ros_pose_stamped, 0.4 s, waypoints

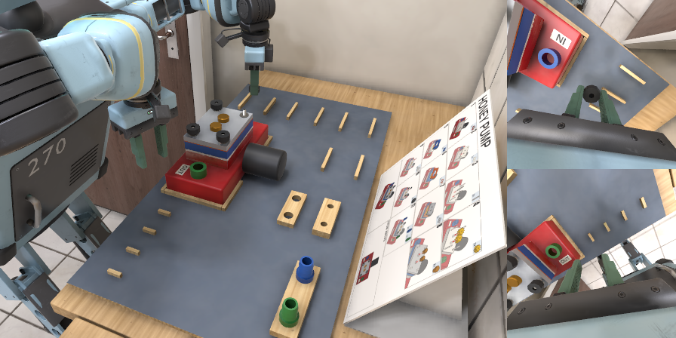R 266 43 155, 0 0 -100, -35 -94 0, 38. L 315 448 118, 0 0 -100, -35 94 1, 29. Base. Camera 678 -472 626, -29 73 -62, 93 38 1
right_pose: {position: {x: 0.2664, y: 0.0435, z: 0.1551}, orientation: {x: 0.984, y: -0.178, z: 0.000, w: 0.001}}
right_gripper: {position: 0.0381}
left_pose: {position: {x: 0.3150, y: 0.4484, z: 0.1183}, orientation: {x: 0.176, y: -0.984, z: -0.003, w: 0.001}}
left_gripper: {position: 0.0287}
base: {forward: 0.0000, left: 0.0000, turn_left: 0.000}

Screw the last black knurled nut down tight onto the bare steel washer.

right_pose: {position: {x: 0.2664, y: 0.0434, z: 0.1552}, orientation: {x: 0.984, y: -0.178, z: 0.000, w: 0.001}}
left_pose: {position: {x: 0.3308, y: 0.3787, z: 0.1481}, orientation: {x: 0.430, y: -0.903, z: 0.000, w: 0.000}}
left_gripper: {position: 0.0208}
